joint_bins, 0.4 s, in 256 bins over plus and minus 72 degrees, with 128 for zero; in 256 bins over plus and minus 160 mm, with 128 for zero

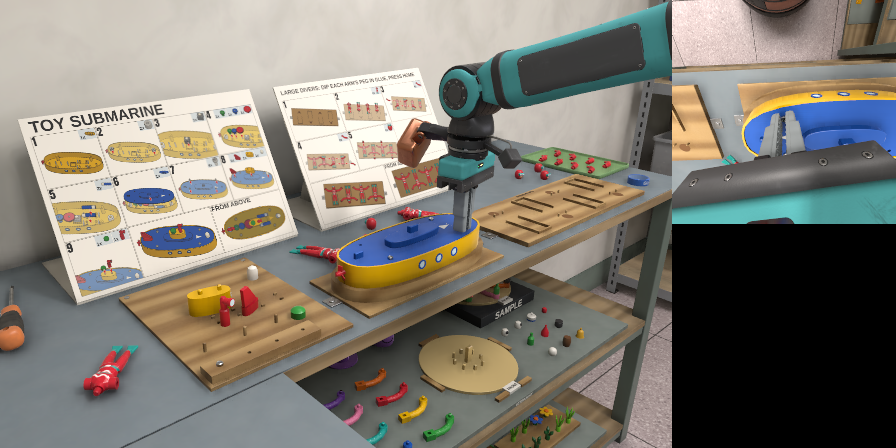R joints 18 -2 111 0 71 -11, 590 -171 71, 0 0 -100, 13 99 0, 7. Base. Camera 255 755 460, 50 -78 -38, -84 -54 -1

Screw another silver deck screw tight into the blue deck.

128 128 128 128 128 213 0 128 128 128
